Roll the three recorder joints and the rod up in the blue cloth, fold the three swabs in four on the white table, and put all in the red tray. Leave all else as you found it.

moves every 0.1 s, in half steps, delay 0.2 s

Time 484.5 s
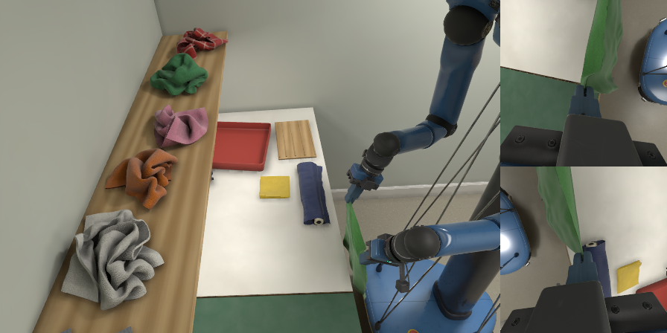C543 R558734452459591488409459498002e643701506 L559734396461585536591541501002e657699398

R458526500499500498500 L458526498506502498500
R458524500499500496500 L458522498506502498500
R458522500499500496500 L458522500505502496500
R458522500500500494500 L458522500505502496500
R456522498500500494500 L456522498505502496500
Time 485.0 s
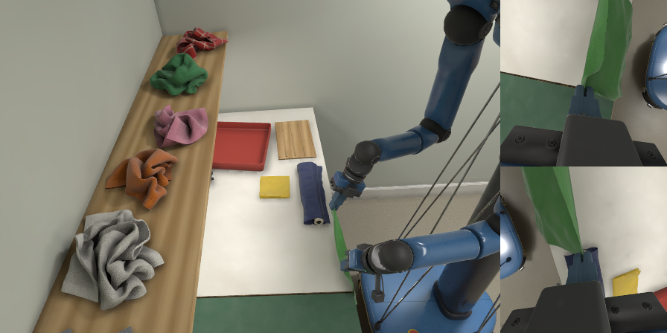C543 R546742452461591487408460499002e636701501 L547742395463583541592540501002e644701394

R454522499499500496500 L454522499505502494500
R454522499499500496500 L454522499507502494500
R454522499498500494500 L454522499507502494500
R456520498498500494500 L456520498505502494500
R456520498501498496500 L456520498505502496500
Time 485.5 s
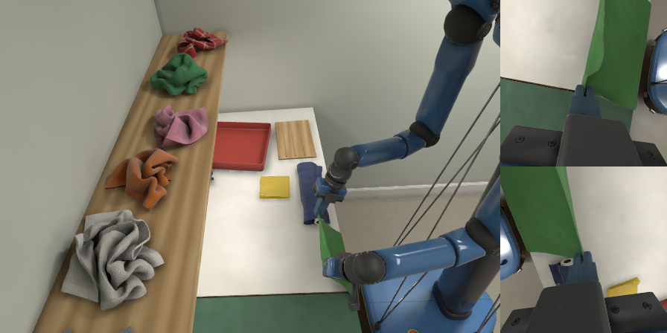C543 R533748452465593486406465499002e625700495 L534748395469583547594535501002e630701390

R456520498501500496500 L456520498505502496500
R456518498498500494500 L454518499505502494500
R452518500498500494500 L452518500503500495500
R448520501501500496500 L449520498503500495500
R448520499501500496500 L448520499503500495500
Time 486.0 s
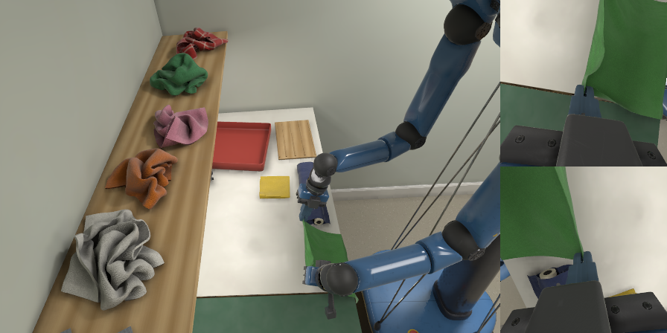C543 R519755451471595485404471499002e609697489 L520755395474581552596529501002e610697385

R448518499500500494500 L448518499503500495500
R449516498500500494500 L449518498501500496500
R456514500501500496500 L456514498501500496500
R465512500501500496500 L464512498503500495500
R475508499501500496500 L473508500503500495500
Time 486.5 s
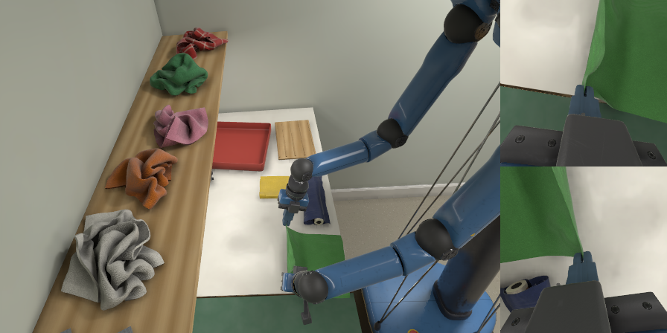C543 R506760451476596486403475498002e595691486 L507760395478581554597525502002e595690382

R483504499501500496500 L483504499501502496500
hold
R500500500499500498500 L499500498499500498500
hold
hold
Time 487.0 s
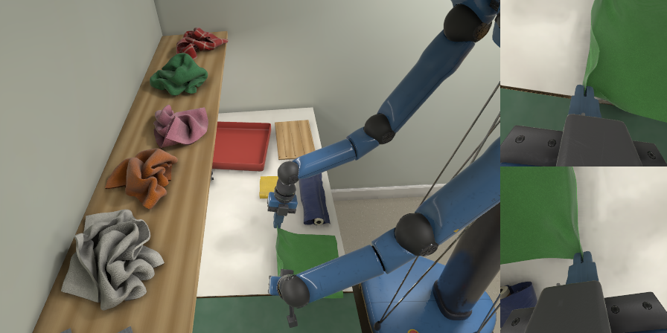C543 R499762451480597486402479498002e585684483 L500762395482581556598521501002e582681379

hold
hold
hold
hold
hold
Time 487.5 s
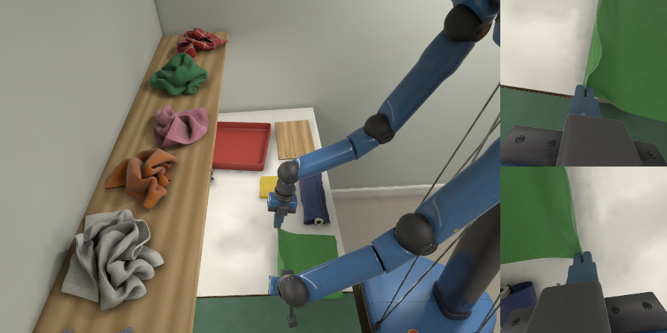C543 R500762451480597486402480498002e585684483 L500762395482581555598521501002e582681379

hold
hold
R504494501500500506500 L502496499500500506500
R508490500499500511500 L508490498499498511500
R516484499500500513500 L513484496497498511500
R520478498500500513500 L517478495497500511500
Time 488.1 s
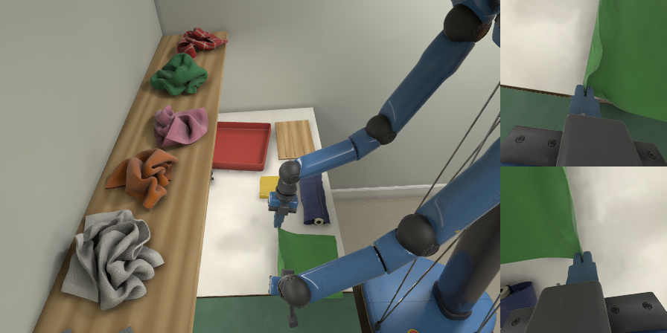C543 R500762451477596486403477498002e586685484 L501762394480581555597523501002e583682379

R525480499500500513500 L520478496498500513500
R525484499499500511500 L522484496498498513500
R525488499499500511500 L524488495497498511500
R526490496499500511500 L526490495497500511500
R530492497501500512500 L530492495497500511500
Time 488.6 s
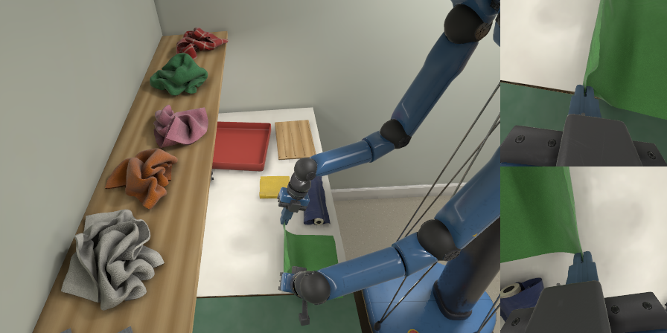C543 R507756451465593485406465499002e602694487 L507756393469579552593535502002e600693382

R534494496501500512500 L532492495499500511500
R538494495499500511500 L536494496499498511500
R538494495499500511500 L536494496497498511500
R537496497499500511500 L536496496497500511500
R537498497500500513500 L534498496500500513500
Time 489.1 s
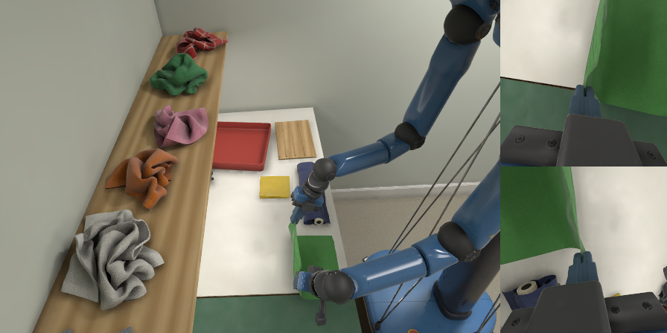C543 R515755449456589485410456499002e613698490 L515755392461577550590544502002e612697385

R534502496500500515500 L535502498498498513500
R536504496500500515500 L534504496498498515500
R537506497500500515500 L532506497498500515500
R535510498498500515500 L532508497498498515500
R534514496499500517500 L532512497498498515500
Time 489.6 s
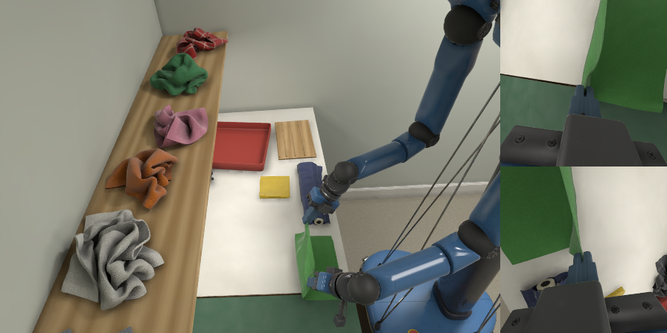C543 R525755448445583486417445499002e626701495 L524755390451572548583556501002e626700388

R534514496501500516500 L532514497499498517500
R532514497501500516500 L530516497499498517500
R530514497498500515500 L528516496498498515500
R530518497499498511500 L529518498497500511500
R529520500500500508500 L529520498498500507500
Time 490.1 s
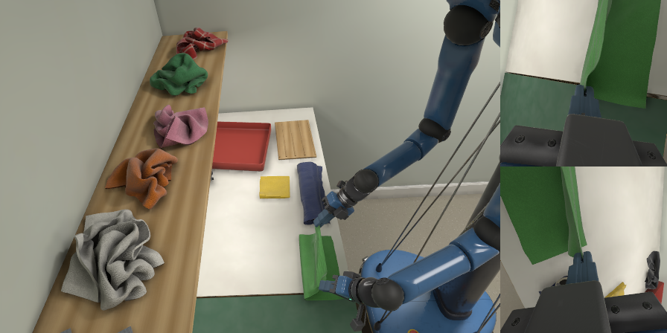C543 R536759447432572485427432499002e639701502 L534759389439564546573569502002e640701394

R529524500500500506500 L527522498500500506500
R527524498500500506500 L524524497500500506500
R520520498500500506500 L520520498500500506500
R514512498499500504500 L512512499
R508506500 L506506498501500502500
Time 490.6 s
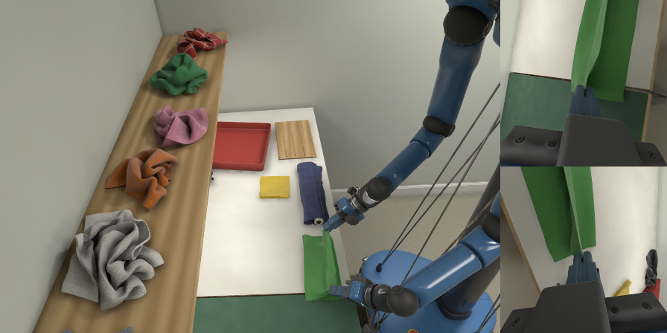C543 R542765447428568485432427499002e642701506 L540765389435561546568573501002e645701396

L502502499501500502500
hold
R500500500501500502500
hold
hold
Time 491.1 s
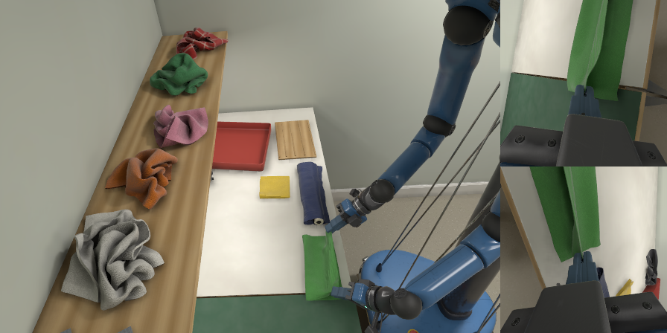C543 R544766447427566485433426499002e642701507 L542766389434559546567574501002e646701397

R492494500501500496500 L494494500499500496500
R481488499500500492500 L485488500500500492500
R470482498500500492500 L477482499502500491500
R462478499502500491500 L470478498502500491500
R458474498501500489500 L468474499499500490500
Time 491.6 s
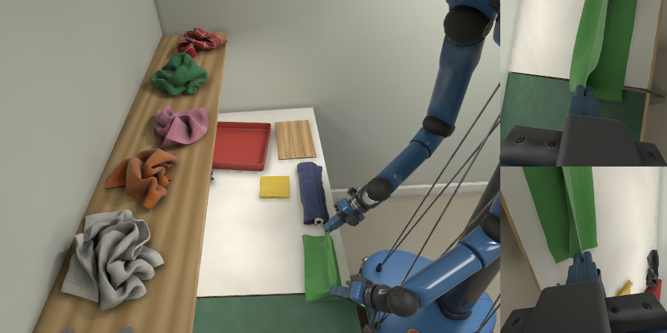C543 R541764447429569485430428499002e642701506 L540764389436562546570572501002e645701396

R458472498499500490500 L466472499499500490500
R460470499500500492500 L468470499501500489500
R462468499501500489500 L466468499501500489500
R462466499500500487500 L466468499499500490500
R462468499500500487500 L468468499500500487500
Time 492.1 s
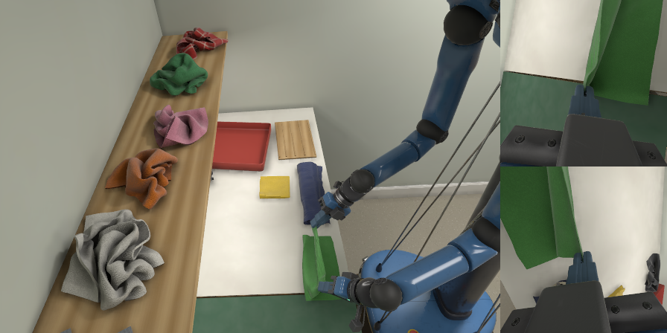C543 R530757446436575485424435499002e635701500 L531757388442567546576565501002e637701392

R469474501501500489500 L475474499500500487500
R479482500501500489500 L484482501499500490500
R496496501499502498500 L498496501499500498500
R511508501500502508500 L510508499500500508500
R523520501500500513500 L521518500501500512500
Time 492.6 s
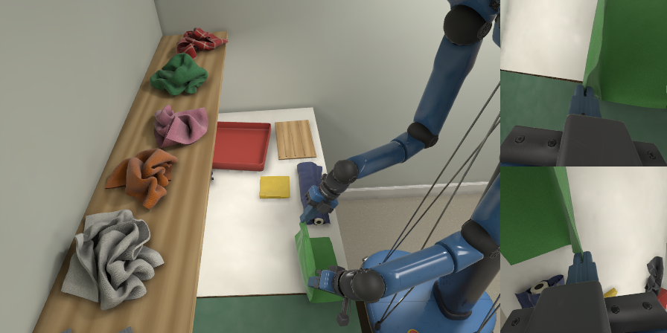C543 R522750446444582485418443499002e625700494 L524750388449573546582557501002e629701389

R529524500500498513500 L527524500500500513500
R529528500500500513500 L530530502500500513500
R527528500500500513500 L527530500500500513500
R523528501499500511500 L523526500499500511500
R521526500498500509500 L521524500501500510500
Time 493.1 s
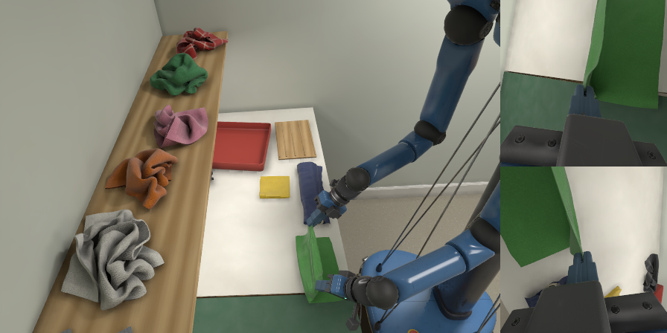C543 R528756446435575485424434499002e632701498 L530757388442567546576565501002e636701392

R521522500500500508500 L521522500501500510500
R521522500500500508500 L521522500498500509500
R517520501499500511500 L519522501498500509500
R517520501500498508500 L517520501500500508500
R519520501499498504500 L517520501
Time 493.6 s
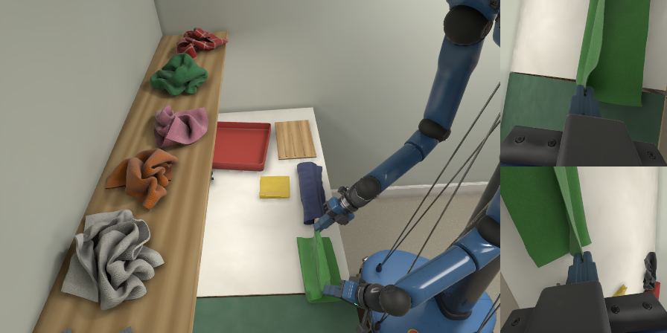C543 R534763446429569485430428499002e637701501 L536763388436561546569572501002e641701394

R519520501501500502500 L517520501
R517520501 L518520499
R517518501 L516518499
R513514500 L513512500
R508508500 L509508502
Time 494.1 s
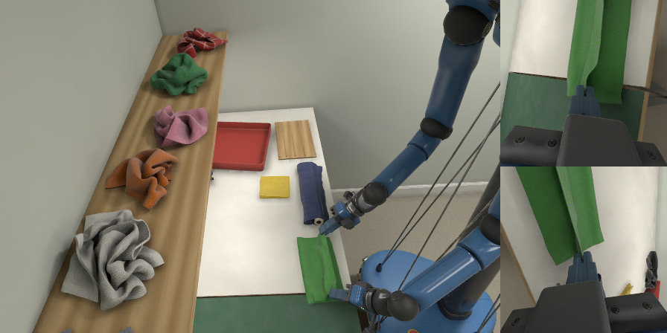C543 R539769446427566485433426498002e639701503 L541769388434559546567574501002e643701396

R504504499 L504506501
L502502499
hold
hold
R502502499 L508500500
R505504496 L516502497
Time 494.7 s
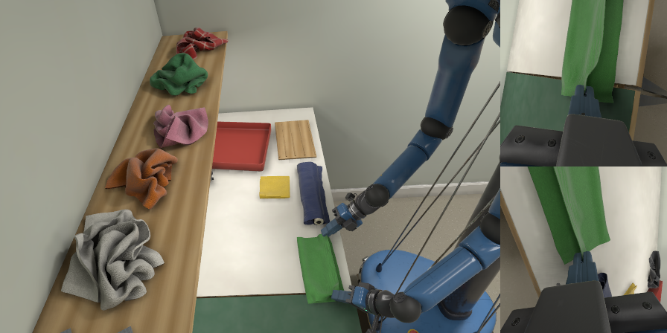C543 R541771446427567485433426498002e639701504 L542771388434559546567574501002e644701396

R507506496 L520504496
R505506496 L518502497
R503504497 L512500499
hold
L500500500
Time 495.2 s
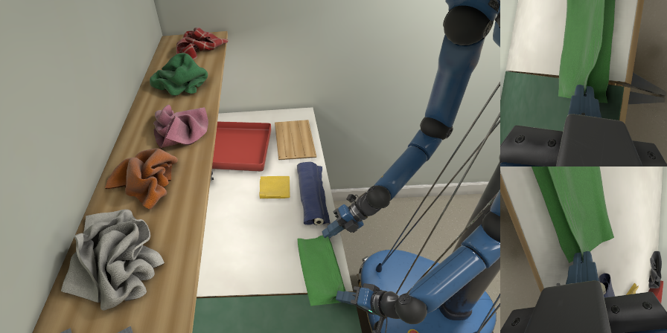C543 R542772446427566485433426498002e639701504 L546771388434559546567574501002e646701398

hold
R500498500500500500510 L500500500500500500510
R500496500 L500498500
R501494502 L500494500
hold
R502498499
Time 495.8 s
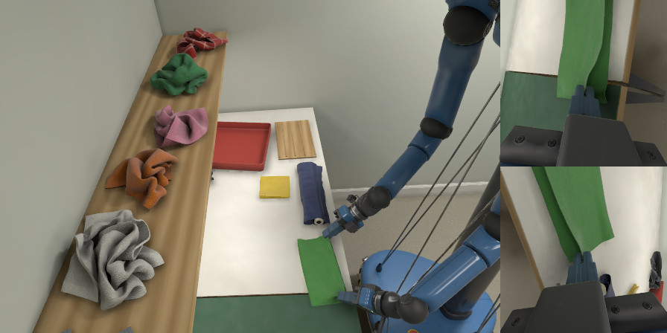C543 R542772445427567485433426498011e639701504 L546771388434559546567574501010e647700398

R506498498 L506498498499498496500
R511498501 L511498495497496490500
R517498501 L515498495497496488500
R521496502 L519496494497498488500
R524494503 L524494495496496487500
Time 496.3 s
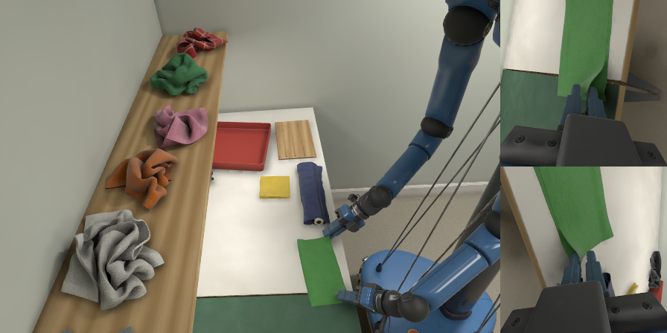C543 R543771445427567485433426498012e640701505 L548770387435562544570572501012e648700399

R525492501 L523492493495494483500
R523488500 L521490494492494481500
R519486501499502498510 L519488494493496483503
R512476497501502489500 L515478494494496487500
R506466492502502479519 L508468493495496491505
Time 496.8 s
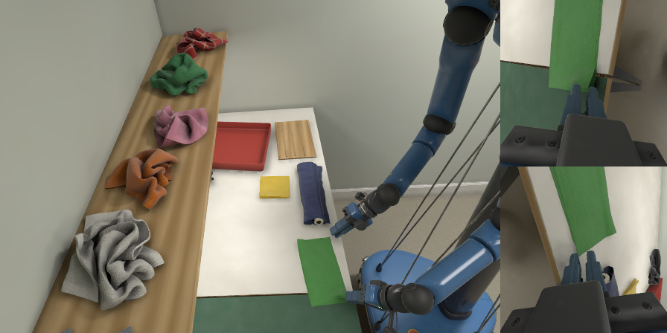C543 R549769446427567485433426498012e643700509 L554769386443573538579561501012e652699401

R502458487503502474500 L507460494495496491500
R502454485502502472509 L505456494495498491505
R500460487502502472500 L503462495496498493500
R501472489503500474500 L501472496496496493500
R500486494502500485500 L499486498
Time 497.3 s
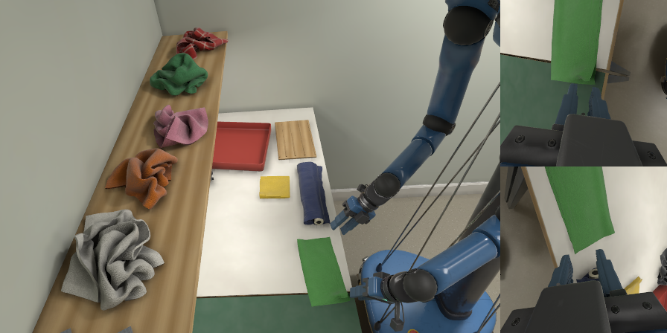C543 R551759443440579487420440499040e642701507 L556759384450580532585553501020e655699402

R499496498 L500496500
hold
hold
L500498500
R500498500
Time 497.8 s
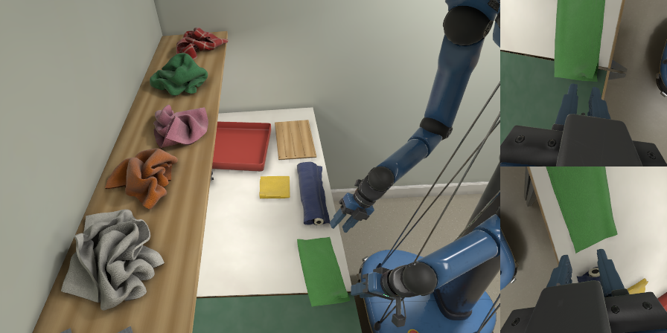C543 R551756442450586488413450499040e639701504 L557756383452582530587550502020e656699402

Re500510500 Le500510500
Re500520500 Le500520500
Re500526500 Le502526501
Re499528498 Le502528499
Re498534499 Le500532500
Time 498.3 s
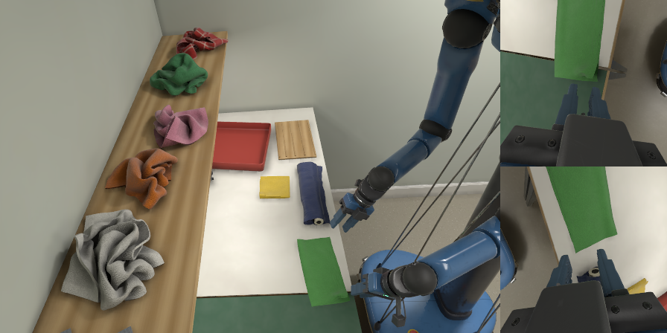C543 R551756442450586489414450499040e639703504 L556756383452582530587550502020e656701402

Re497538497 Le500538500
R500498500e497540497 L500498500e500540500
Re494540495 Le498540499
Re494540495 Le495540497
Re494538493 Le495540497
